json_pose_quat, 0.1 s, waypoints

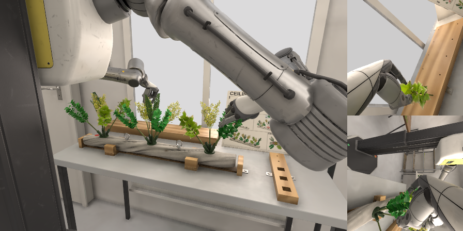R 334 -452 176, 62 40 -67, -53 85 2, 36, tips 13 14 134, 17 85 135, 7 49 68, -11 46 60. L 729 -62 149, 19 24 -95, -79 61 -1, 12, tips 15 -28 134, 17 -66 135, 7 -47 78, -11 -43 68. Base. Camera -355 -355 397, 95 14 -27, 14 -99 0
{"right": {"position": [0.334, -0.452, 0.176], "rotation": [0.389, -0.248, 0.879, 0.120], "gripper": 0.036, "thumb": [0.013, 0.014, 0.134], "index": [0.017, 0.085, 0.135], "middle": [0.007, 0.049, 0.068], "ring": [-0.011, 0.046, 0.060]}, "left": {"position": [0.729, -0.062, 0.149], "rotation": [0.141, -0.437, 0.886, 0.066], "gripper": 0.012, "thumb": [0.015, -0.028, 0.134], "index": [0.017, -0.066, 0.135], "middle": [0.007, -0.047, 0.078], "ring": [-0.011, -0.043, 0.068]}, "base": [0.000, 0.000, 0.000]}

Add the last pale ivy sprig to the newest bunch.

{"right": {"position": [0.330, -0.454, 0.172], "gripper": 0.037, "thumb": [0.013, 0.013, 0.134], "index": [0.017, 0.086, 0.135], "ring": [-0.011, 0.045, 0.061]}, "left": {"position": [0.729, -0.062, 0.189], "gripper": 0.000, "thumb": [0.016, -0.036, 0.132], "index": [0.018, -0.059, 0.133], "middle": [0.007, -0.047, 0.073], "ring": [-0.011, -0.043, 0.064]}, "base": [0.000, 0.000, 0.001]}
